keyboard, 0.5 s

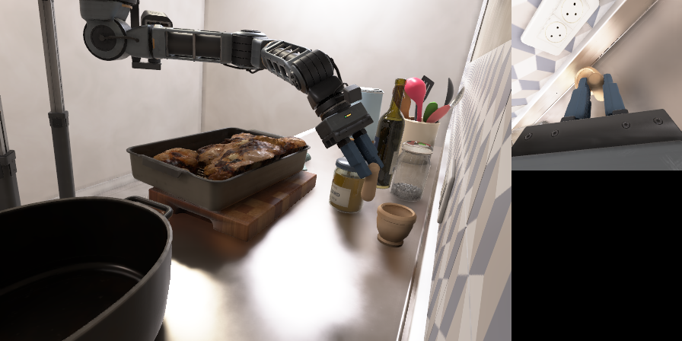R 240 196 622, 55 74 -38, -80 35 -49, 23. Camera 360, 3 33 94, 100 -8 0

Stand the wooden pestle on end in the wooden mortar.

> d47 r2 w23 k21 q19 j5 x2
